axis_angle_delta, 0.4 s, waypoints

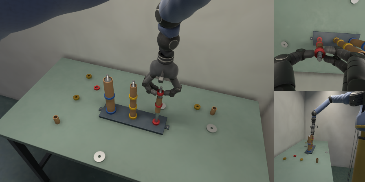R 42 -858 232, 0 0 -100, 87 49 0, 26, tips 0 -25 158, 15 22 160, -15 23 160. Base. Camera -330 -358 859, 51 -49 -71, -68 -74 2

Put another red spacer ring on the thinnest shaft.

position: 0.0 -0.1 -2.4; rotation: -0.99 -0.07 -0.13 0.1; gripper: 1.1; thumb: 0.0 0.2 -0.1; index: 0.0 -0.3 -0.1; middle: 0.0 -0.3 -0.1
base: 0.0 0.0 0.0
